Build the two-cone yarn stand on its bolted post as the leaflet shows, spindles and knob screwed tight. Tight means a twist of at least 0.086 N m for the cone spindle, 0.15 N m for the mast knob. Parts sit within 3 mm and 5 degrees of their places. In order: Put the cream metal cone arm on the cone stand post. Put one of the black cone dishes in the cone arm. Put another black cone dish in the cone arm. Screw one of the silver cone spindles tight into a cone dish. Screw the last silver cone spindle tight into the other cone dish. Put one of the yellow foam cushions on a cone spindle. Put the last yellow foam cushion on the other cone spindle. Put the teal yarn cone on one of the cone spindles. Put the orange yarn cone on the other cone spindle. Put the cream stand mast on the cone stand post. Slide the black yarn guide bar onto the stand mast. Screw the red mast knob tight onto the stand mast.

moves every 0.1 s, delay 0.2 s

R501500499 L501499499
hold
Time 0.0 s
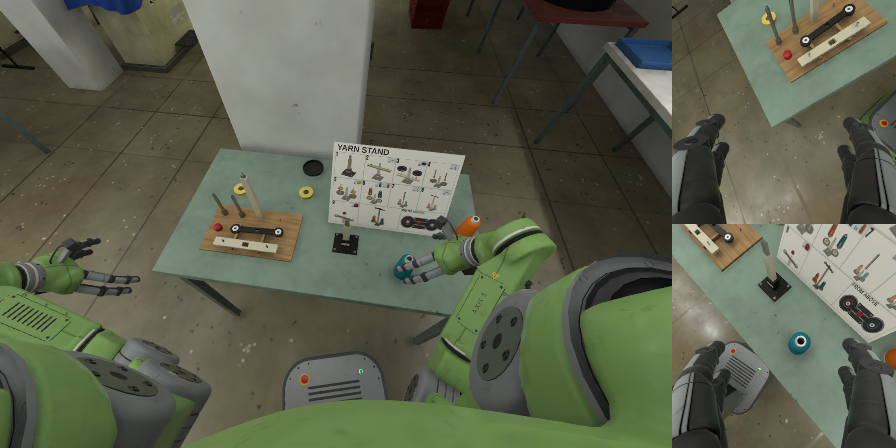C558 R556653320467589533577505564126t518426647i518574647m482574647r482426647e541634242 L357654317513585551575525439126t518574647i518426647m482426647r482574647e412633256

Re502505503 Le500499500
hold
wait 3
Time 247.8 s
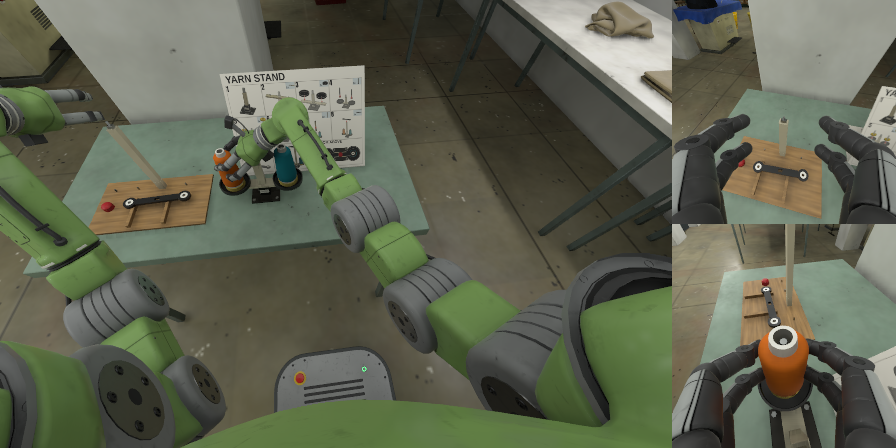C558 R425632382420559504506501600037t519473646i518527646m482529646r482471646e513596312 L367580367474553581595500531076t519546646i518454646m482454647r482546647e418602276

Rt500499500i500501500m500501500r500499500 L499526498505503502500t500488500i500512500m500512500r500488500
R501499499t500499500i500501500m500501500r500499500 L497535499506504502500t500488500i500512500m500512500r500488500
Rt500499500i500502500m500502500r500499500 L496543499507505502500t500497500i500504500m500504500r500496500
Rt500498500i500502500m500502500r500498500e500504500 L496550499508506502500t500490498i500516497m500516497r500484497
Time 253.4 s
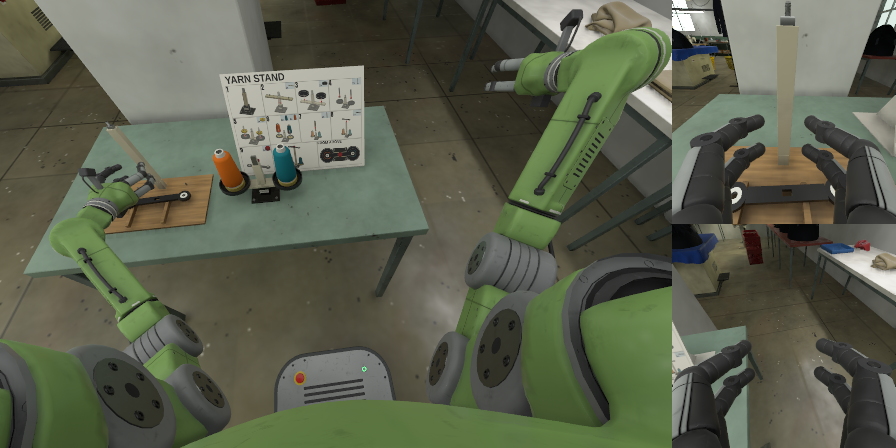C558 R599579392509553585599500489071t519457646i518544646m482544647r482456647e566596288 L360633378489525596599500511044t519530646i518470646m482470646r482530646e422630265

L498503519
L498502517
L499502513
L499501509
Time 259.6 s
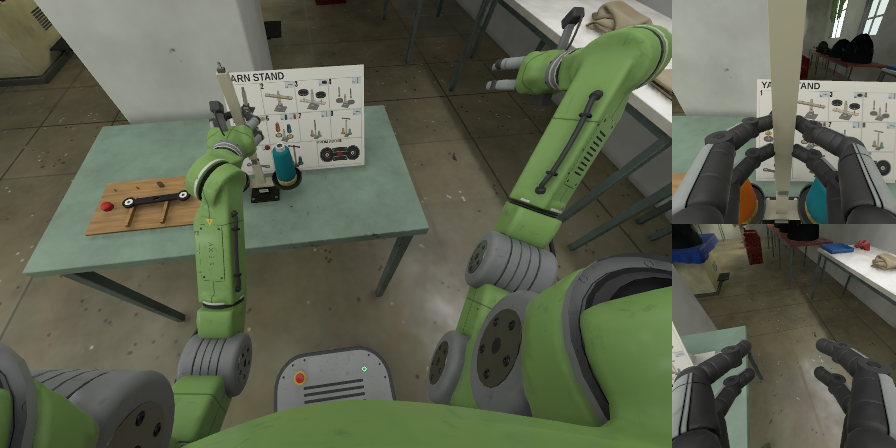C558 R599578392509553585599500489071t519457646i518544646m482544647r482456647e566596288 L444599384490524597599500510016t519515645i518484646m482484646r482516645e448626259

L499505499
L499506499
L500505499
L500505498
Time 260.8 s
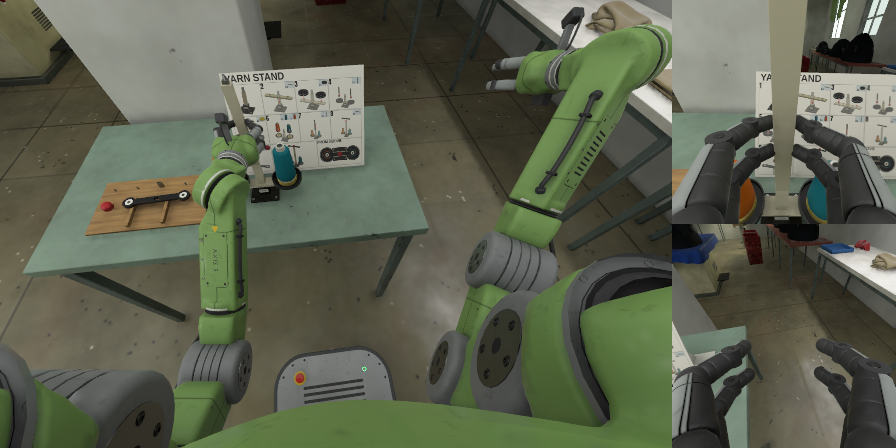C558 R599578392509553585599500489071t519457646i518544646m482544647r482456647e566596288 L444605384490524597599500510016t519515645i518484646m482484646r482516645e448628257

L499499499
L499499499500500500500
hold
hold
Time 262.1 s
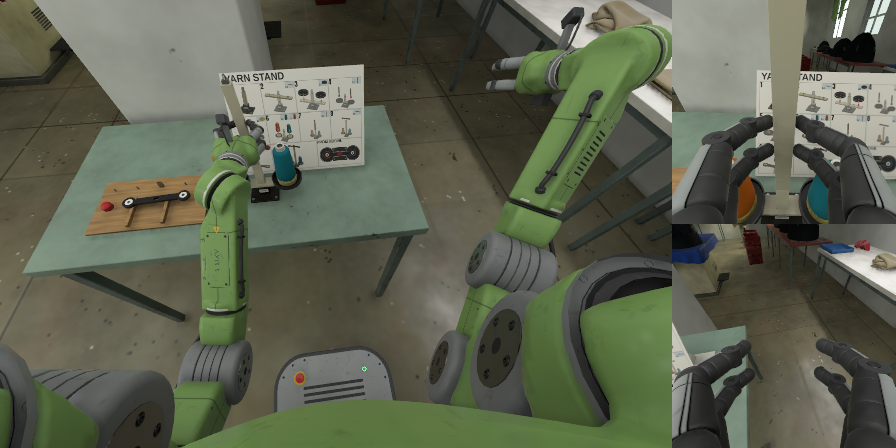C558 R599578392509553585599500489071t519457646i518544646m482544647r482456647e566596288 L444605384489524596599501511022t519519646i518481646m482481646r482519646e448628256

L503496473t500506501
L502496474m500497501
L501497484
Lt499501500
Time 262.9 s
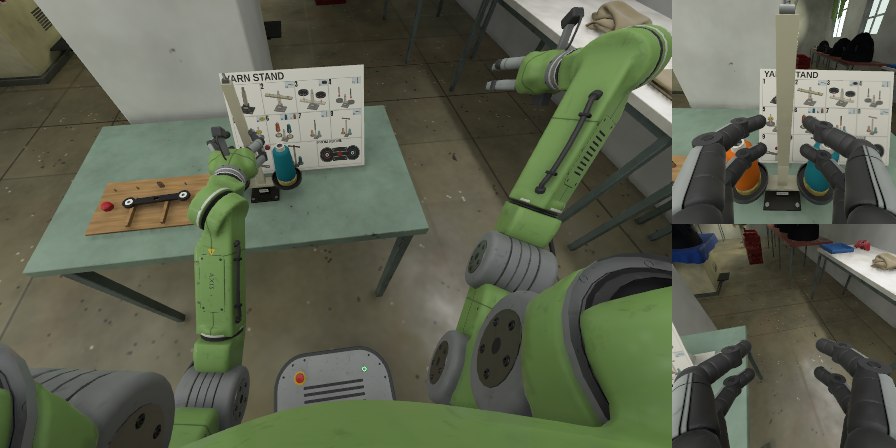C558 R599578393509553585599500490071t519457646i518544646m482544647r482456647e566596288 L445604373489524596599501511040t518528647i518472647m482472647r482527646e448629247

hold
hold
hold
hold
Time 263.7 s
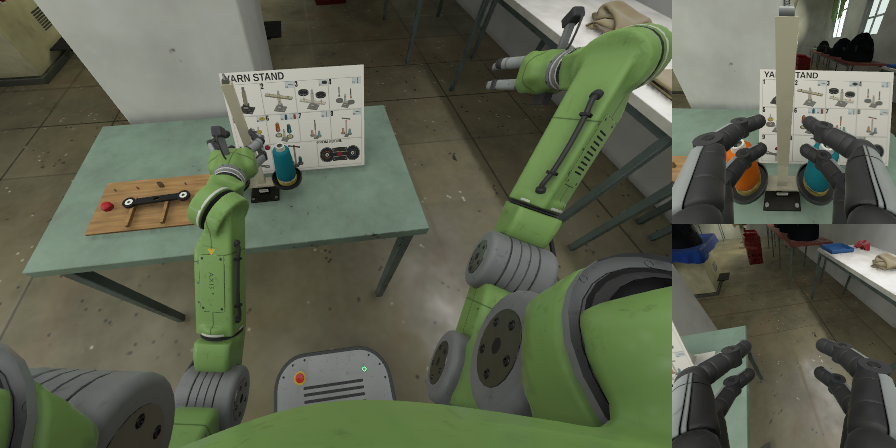C558 R599578392509553585599500490071t519457646i518544646m482544647r482456647e566596288 L445603373489524596599501511041t518528647i518471647m482472647r482527646e448629247

R500476498e501478502 L499476498e500481502
R499474498e501477502 L500475499e500479503
R499476499e500477502 L499476499e500478501
R499477499e500477501 L499477499e500478501
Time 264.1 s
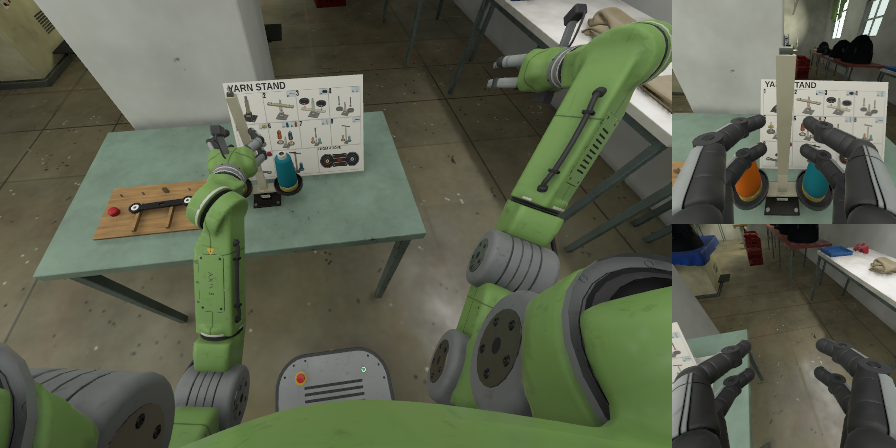C558 R599577392509553585599500490071t519457646i518544646m482544647r482456647e566596288 L445603373489524597599501511041t518528647i518471647m482472647r482527646e448630247

R499478499e500478501 L499478499e500479500
R499478499e500478501 L500478499e500479500
R499478499e500478501 L500478499e500479500
R500478498e500478501 L499478499e500479500
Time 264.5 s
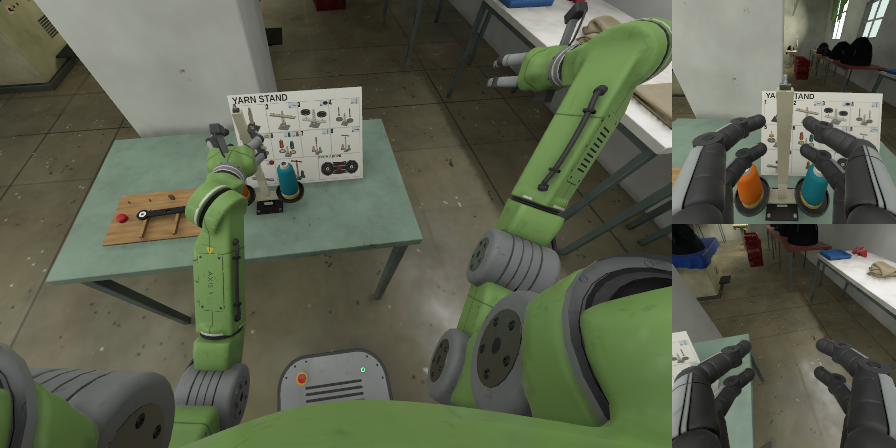C558 R599577392509553584599500490071t519457646i518544646m482544647r482456647e566594288 L445602373489524596599501511041t518528647i518471647m482472647r482527646e448628247

R500478498e500479501 L499479499e500479500
R499478498e500479501 L499479499e500479499
R499477499e500478501 L500478498e500479500
R499479499e500479501 L499479498e500479500
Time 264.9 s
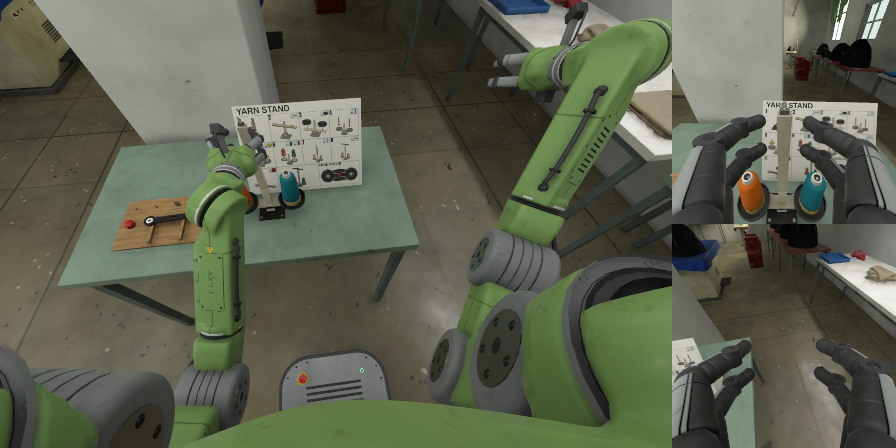C558 R599577392509553585599500489071t519457646i518544646m482544647r482456647e566596288 L445602373489524596599501511041t518528647i518471647m482472647r482527646e448630247

R499479499e500479501 L499479499e500480500
R499479498e500479501 L499479499e500480500
R499479498e500479500 L500479499e500480500
R499481499e500481500 L500482499e500481499
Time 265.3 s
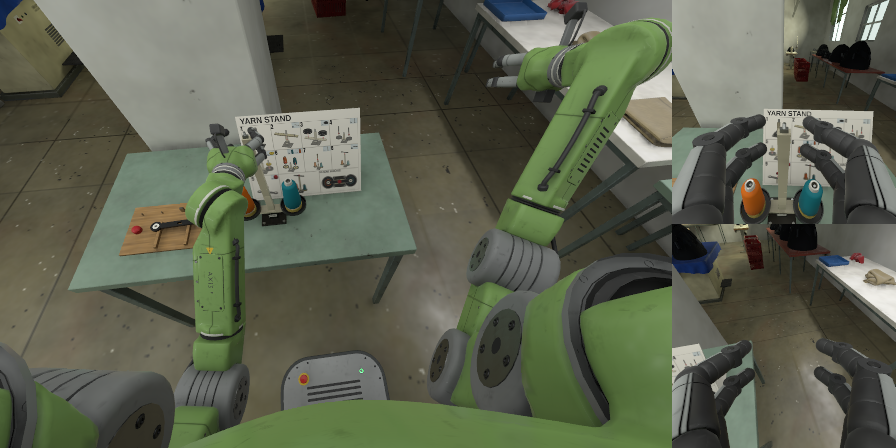C558 R599577392509553585599500490071t519457646i518544646m482544647r482456647e566596288 L445602373489524596599501511041t518528647i518471647m482472647r482527646e448629247

R499485499e499484500 L499486499e500482497
R499491498e499490500 L499492499e500488497
R500497498 Le500496498
hold
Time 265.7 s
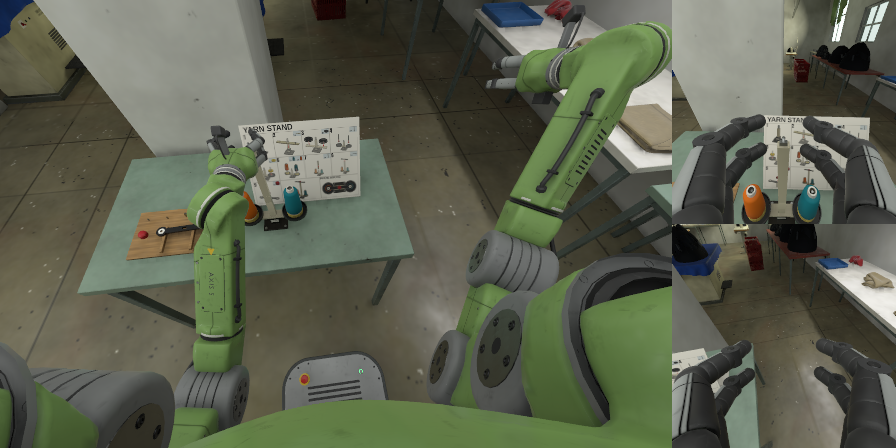C558 R599578392509553585599500489071t519457646i518544646m482544647r482456647e566596288 L445604373489524596599501511041t518528647i518471647m482472647r482527646e448628246

hold
R499498499
hold
B501502500
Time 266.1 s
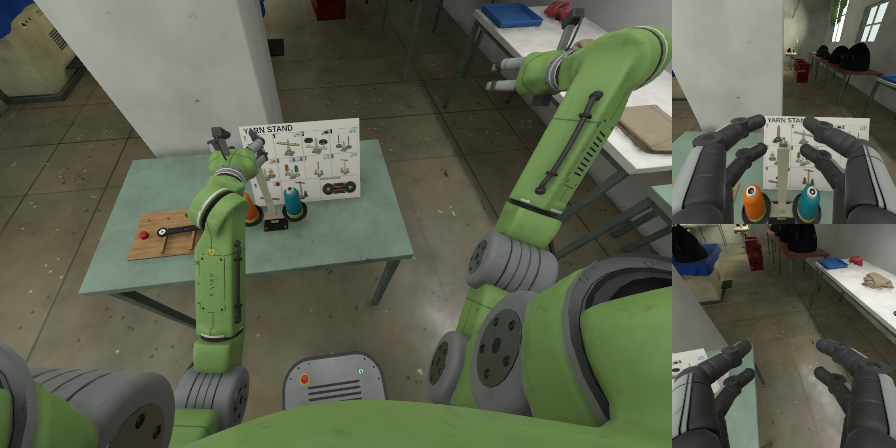C558 R599578392509553585599500489071t519457646i518544646m482544647r482456647e566596288 L445604373489524596599501511041t518528647i518471647m482472647r482527646e448628246

L499499498 B503510500
B507522500
B511533500
B514543500
B516552500
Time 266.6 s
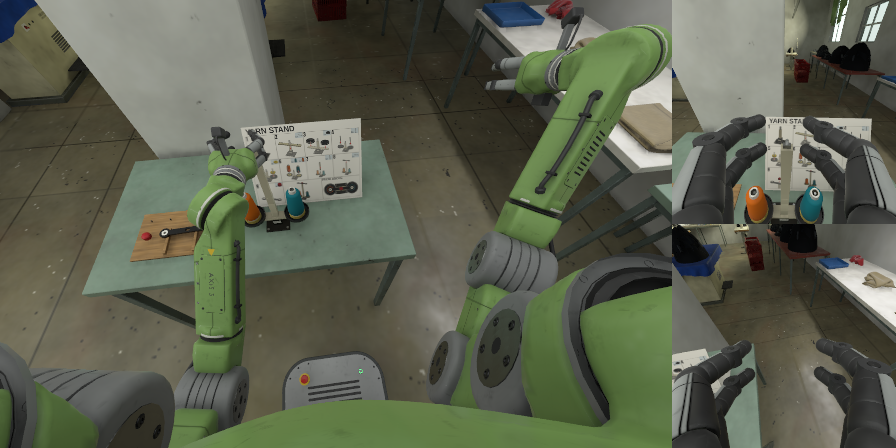C558 R598579393509553585599500490071t519457646i518544646m482544647r482456647e563596288 L444604373489524597599501511041t518528647i518471647m482472647r482528647e445628247

B518558500
B519560500
B519560500
B518558500
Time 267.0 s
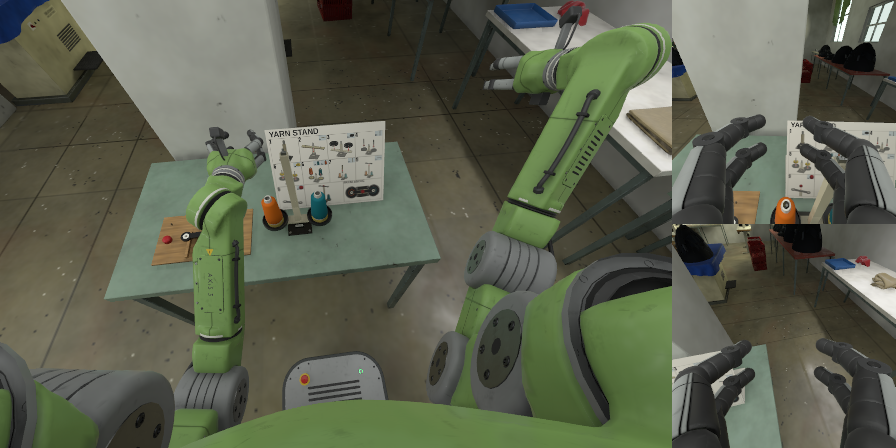C558 R598578393509553585599499490071t519457646i518544646m482544647r482456647e566596288 L444604373489524596599500511041t518528647i518471647m482472647r482528647e448628246

B517553500
B515546500
B512538500
B508527500
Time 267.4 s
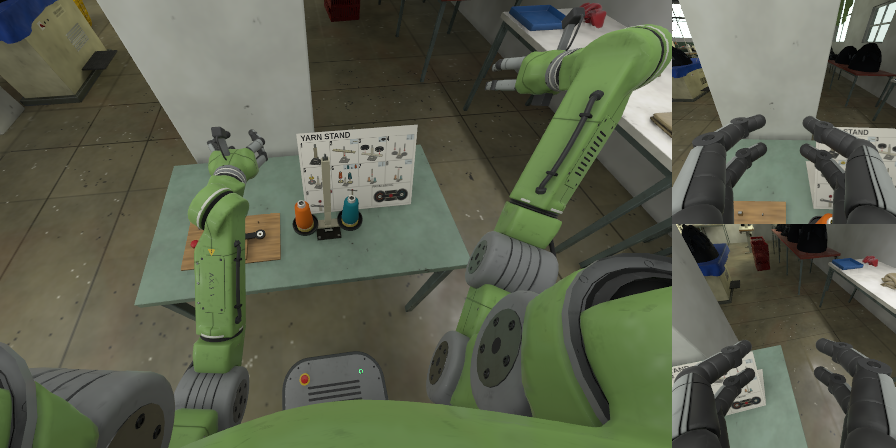C558 R599578392509553585599499489071t519457646i518544646m482544647r482456647e565596288 L445604373489524596599500511041t518528647i518471647m482472647r482528647e447628247

B504515500
hold
hold
hold
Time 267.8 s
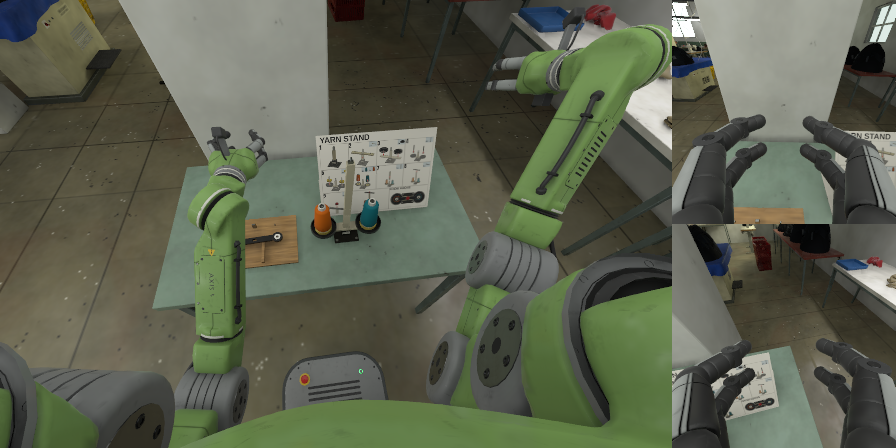C558 R600578392510553585599499489071t519457646i518544646m482544647r482456647e569595287 L446604373489524596599500511041t518528647i518471647m482472647r482528647e451628246

hold
hold
hold
hold
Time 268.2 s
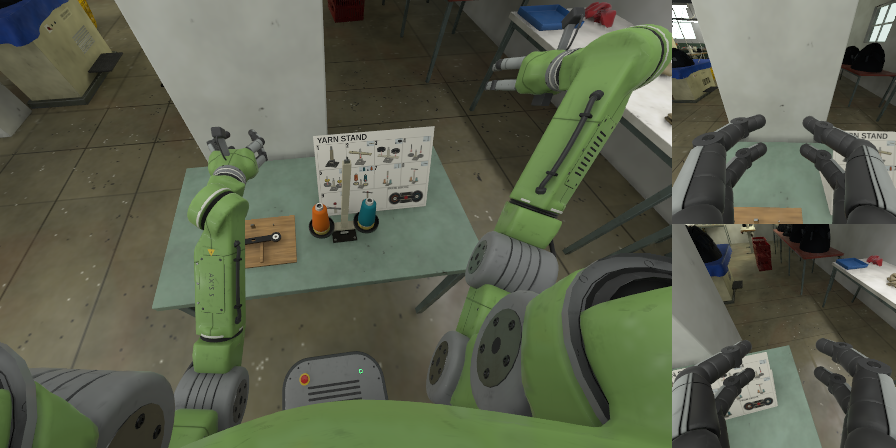C558 R599578392509553585599500489071t519457646i518544646m482544647r482456647e565596288 L444604373489524596599501511041t518528647i518471647m482472647r482528647e447628247

hold
hold
hold
L498505498497503500500t500501500m500499500r500501500
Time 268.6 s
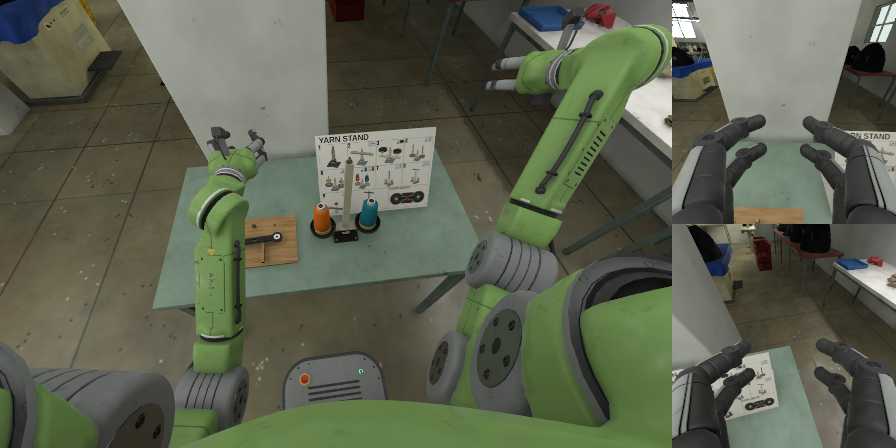C558 R599578392509553585599499489071t519457646i518544646m482544647r482456647e567596288 L445604373489524596599500511041t518528647i518471647m482472647r482528647e449628246

L494511498494507499500
L491518496491511499500r500501500
L490524495487514500500r500501500
L489528494484517501500
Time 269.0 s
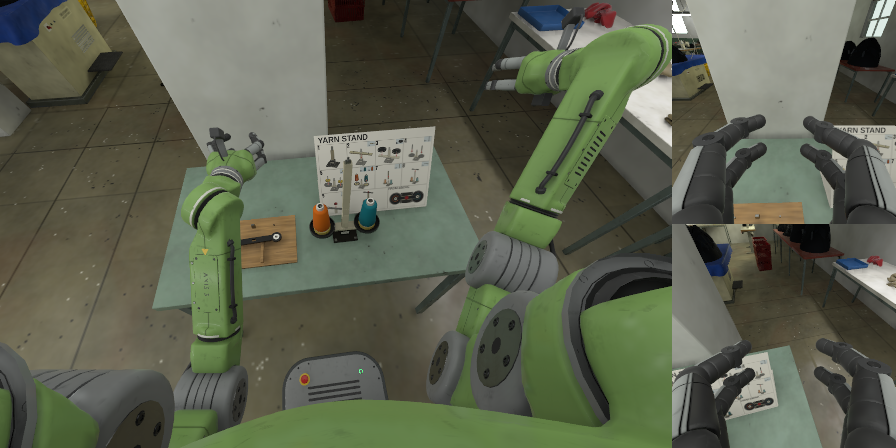C558 R599578392509553585599500490071t519457646i518544646m482544647r482456647e566595288 L444606373494528596600501506042t518529647i518472647m482472647r482528647e448628246

L489531494482520502500
L489533495482522503500
L488533495482522504500
L488534494482521506500
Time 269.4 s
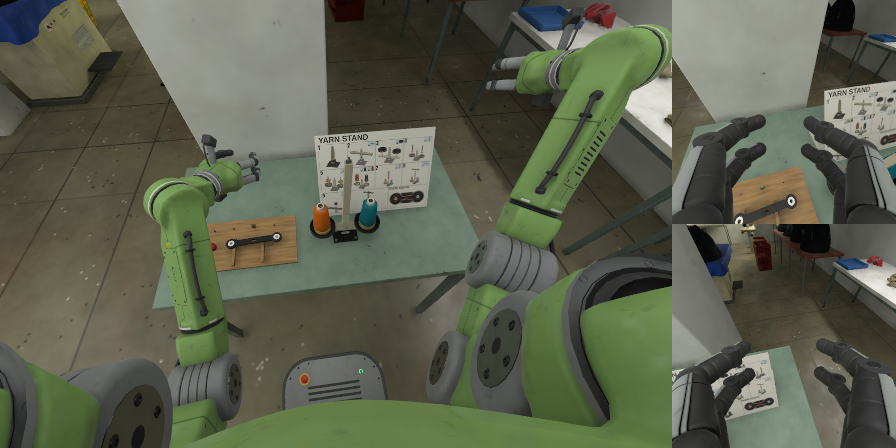C558 R599578392509553585599500490071t519457646i518544646m482544647r482456647e566596288 L440621371519552583597501477042t518529647i518472647m482471647r482529647e444624253

L488534494483521508500
L489535495483521509500
L489535495484520510500
L490535495485520511500
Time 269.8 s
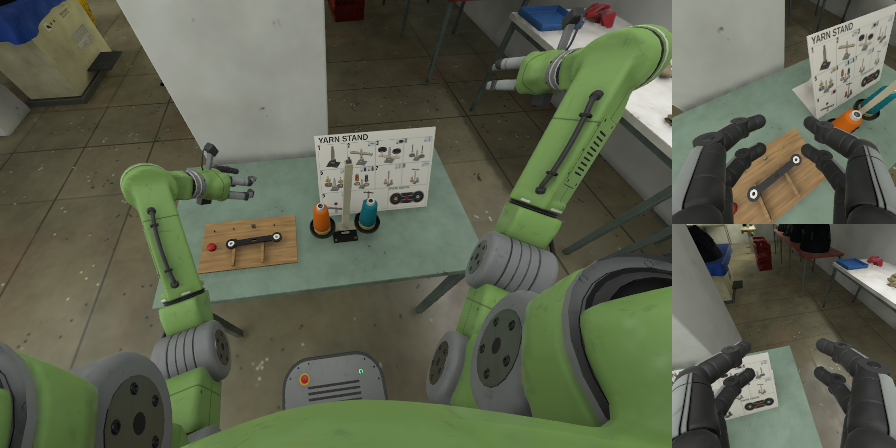C558 R599578392509553585599500490071t519457646i518544646m482544647r482456647e566596288 L436635368534571562587501451042t518529647i518472647m482471647r482529647e440620262

L491536495486520512500
L491536495488520514500
L491536494489520515500
L491536494490520515500
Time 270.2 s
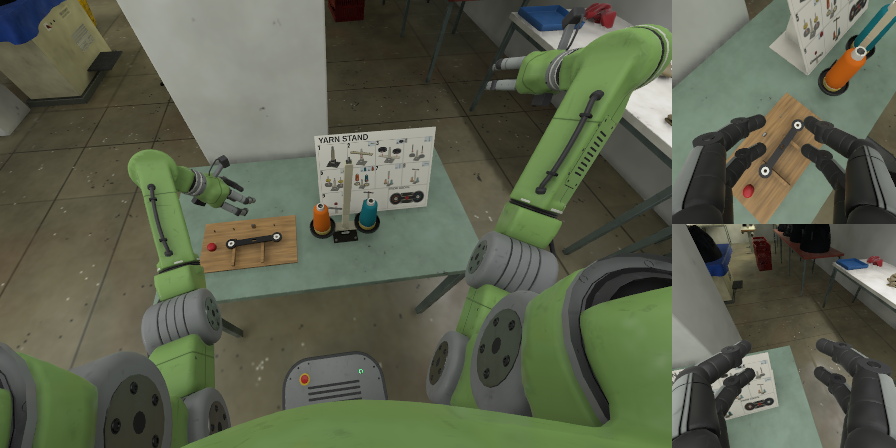C558 R599578392509553585599500489071t519457646i518544646m482544647r482456647e566596287 L432652366536587533567500426042t518529647i518472647m482471647r482529647e435616275

L492537495491520516500
L492538495493519516500
L493538495495517515500
L495535495497514513500
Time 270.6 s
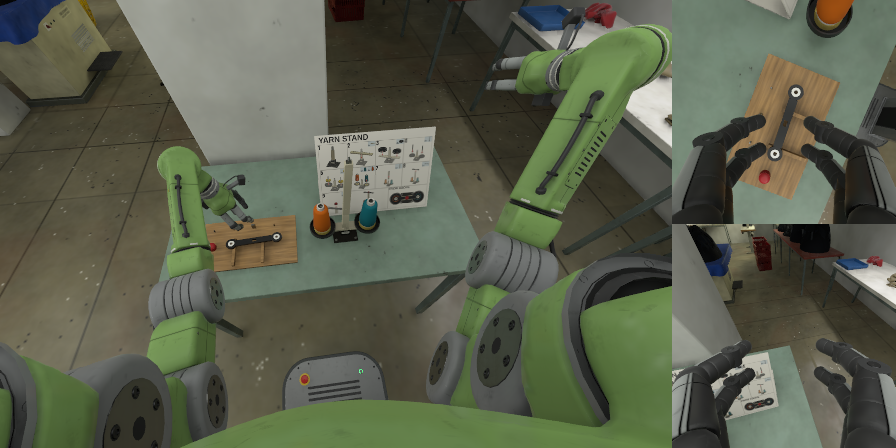C558 R599578392509553585599500489071t519457646i518544646m482544647r482456647e566595287 L427671363519598507538499408042t518529647i518472647m482471647r482529647e436617284

L496530496498512511500
L497525497499507507500
L498520498500504504500
Re500499501 L499511498e502509499
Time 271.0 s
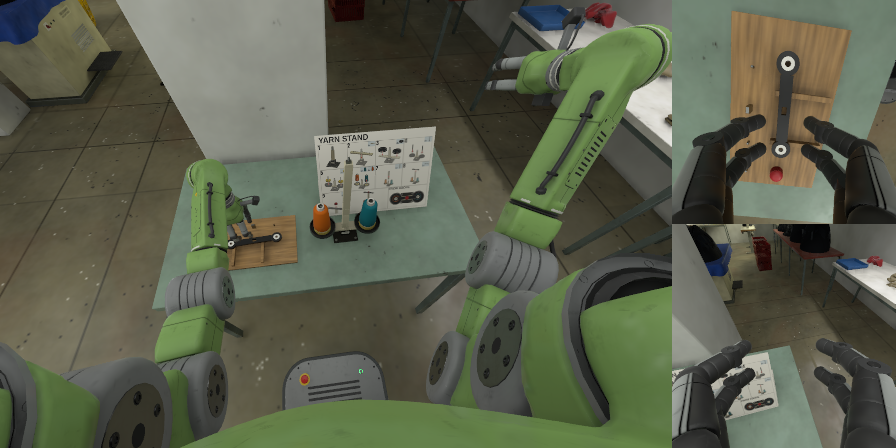C558 R599578392509553585599500489071t519457646i518544646m482544647r482456647e566595287 L424684361504600500520499402042t518529647i518472647m482471647r482529647e438620285

L499502499501500501500
hold
L500499499
L500501498
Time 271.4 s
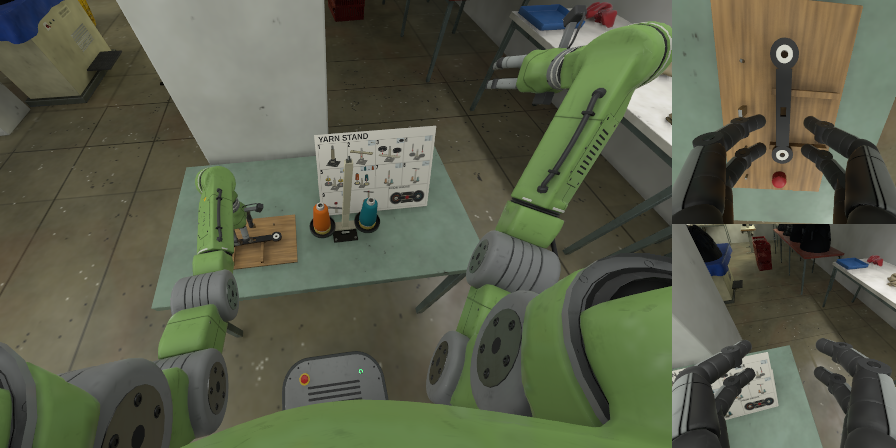C558 R599577392509553585599500489071t519457646i518544646m482544647r482456647e566594287 L424689361500600500516500401042t518529647i518472647m482471647r482529647e439622285

L499505499
L498511500
L497517500
L497520500501500500500
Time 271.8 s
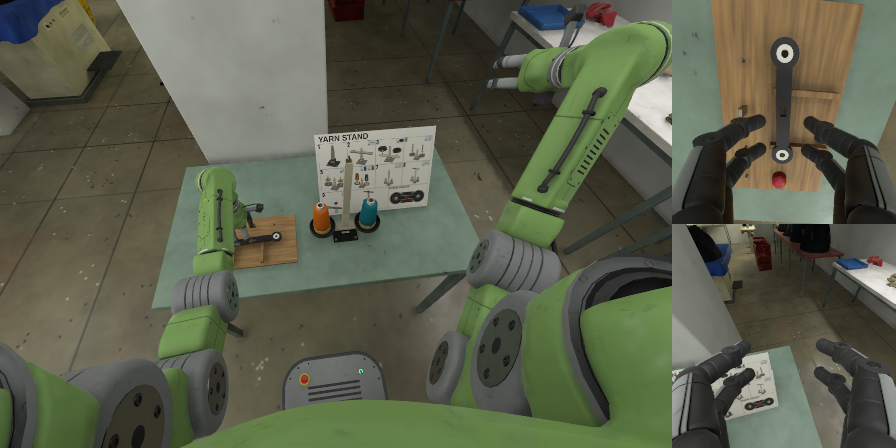C558 R599577392509553585599500489071t519457646i518544646m482544647r482456647e566594287 L424691361500600500516500401042t518529647i518472647m482471647r482529647e439623286

L499520499
L499517499
L500512499
L500508499
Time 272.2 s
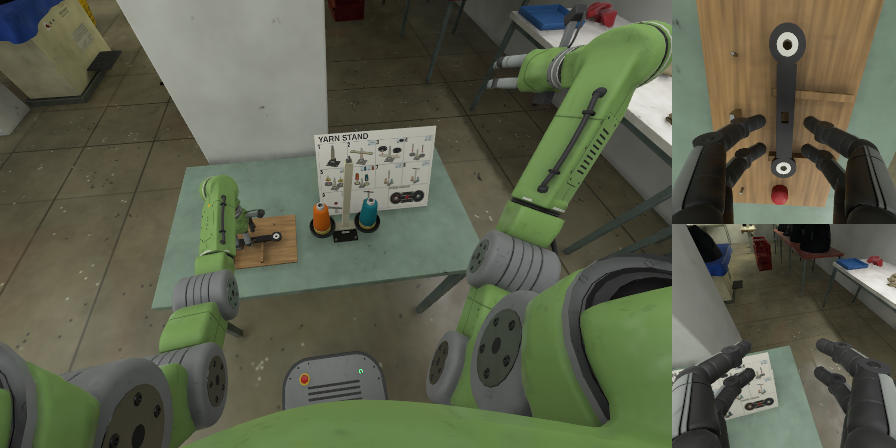C558 R599577392509553585599500490071t519457646i518544646m482544647r482456647e566594287 L423698361500600500516500401042t518529647i518472647m482471647r482529647e438624286

L500504499
hold
hold
Lt500497500i500504500m500503500r500497500
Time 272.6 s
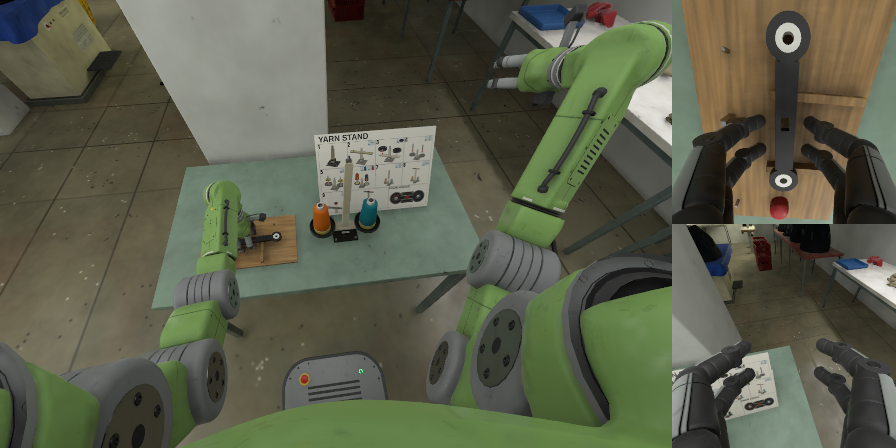C558 R599577392509553585599500489071t519457646i518544646m482544647r482456647e566594287 L423703361500600500516500401042t518529647i518472647m482471647r482529647e438625287

Lt500492500i500509500m500509500r500492500
Lt500488500i500513500m500513500r500488500
Lt500488500i500508500m500512500r500488500
Lt500495500i500506500m500506500r500495500
Li500503499m500502499
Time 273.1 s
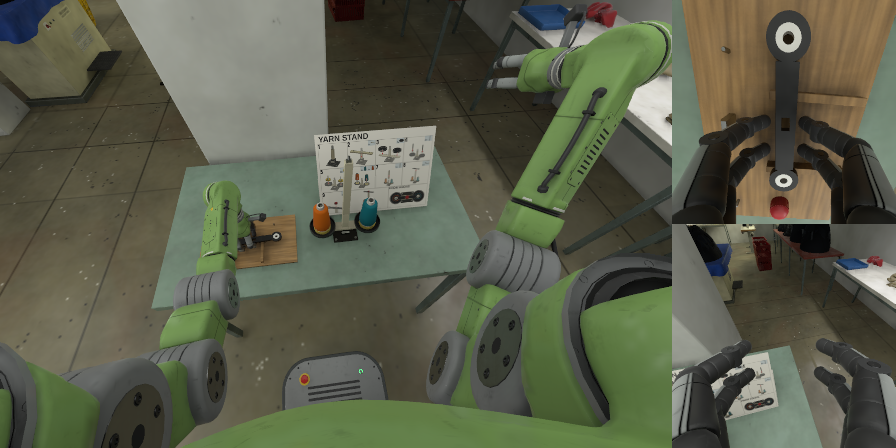C558 R599577392509553585599500489071t519457646i518544646m482544647r482456647e566594287 L423703361500600500516500401026t518521647i518479647m482479647r482522647e438625287

Lt500492496i500515494m500514494r500488495
Lt500484493i500524489m500523489r500478490
Lt500483492i500525488m500524489r500476489
Lt500483492i500525488m500524489r500476489
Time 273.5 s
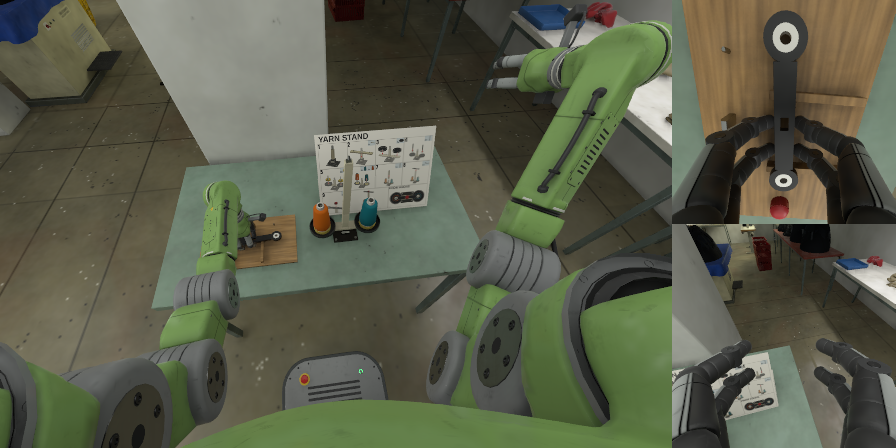C558 R599577392509553585599500489071t519457646i518544646m482544647r482456647e566594287 L423703361500600500516500401018t518517647i518484647m482484646r482517646e438625287

Lt500482492i500526488m500525489r500475489
Li500527487m500526488r500474488
Lt500482492
hold
hold
Lr500475488
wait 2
L500498499
L500491499
L500482499
